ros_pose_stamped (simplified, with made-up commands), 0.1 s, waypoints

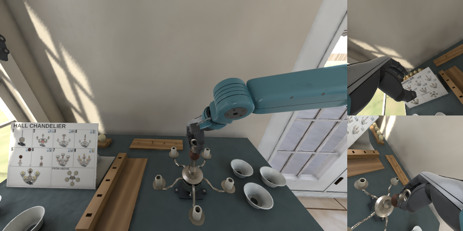R 481 -149 262, -8 0 -100, 99 15 -8, 17, tips 13 30 124, 21 62 126, 4 61 125. L 539 328 549, 0 0 -100, -100 0 0, 50, tips 15 -14 125, 21 -79 125, 4 -80 126. Base. Head -11 27. Camera 194 -18 547, 87 -17 -46, -19 -98 0
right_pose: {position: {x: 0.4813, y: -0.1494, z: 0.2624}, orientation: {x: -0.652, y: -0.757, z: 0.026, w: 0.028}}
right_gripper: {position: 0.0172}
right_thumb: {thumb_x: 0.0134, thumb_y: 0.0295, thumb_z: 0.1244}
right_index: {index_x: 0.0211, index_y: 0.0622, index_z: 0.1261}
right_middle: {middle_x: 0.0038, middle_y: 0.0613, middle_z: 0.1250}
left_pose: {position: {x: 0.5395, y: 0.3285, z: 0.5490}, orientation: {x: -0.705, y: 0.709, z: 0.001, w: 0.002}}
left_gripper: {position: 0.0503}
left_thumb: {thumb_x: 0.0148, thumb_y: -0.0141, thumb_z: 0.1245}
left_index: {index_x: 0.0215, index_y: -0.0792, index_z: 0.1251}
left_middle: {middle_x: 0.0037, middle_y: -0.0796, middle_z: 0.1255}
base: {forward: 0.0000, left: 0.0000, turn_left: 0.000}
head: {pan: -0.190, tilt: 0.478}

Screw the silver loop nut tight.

right_pose: {position: {x: 0.4810, y: -0.1489, z: 0.2625}, orientation: {x: -0.927, y: -0.372, z: 0.013, w: 0.034}}
right_gripper: {position: 0.0032}
right_thumb: {thumb_x: 0.0191, thumb_y: 0.0493, thumb_z: 0.1184}
right_index: {index_x: 0.0206, index_y: 0.0481, index_z: 0.1212}
right_middle: {middle_x: 0.0043, middle_y: 0.0552, middle_z: 0.1224}
left_pose: {position: {x: 0.5393, y: 0.3283, z: 0.5485}, orientation: {x: -0.704, y: 0.710, z: 0.001, w: 0.001}}
left_gripper: {position: 0.0504}
left_thumb: {thumb_x: 0.0147, thumb_y: -0.0142, thumb_z: 0.1245}
left_index: {index_x: 0.0214, index_y: -0.0783, index_z: 0.1258}
base: {forward: 0.0005, left: 0.0004, turn_left: 0.000}
head: {pan: -0.203, tilt: 0.477}
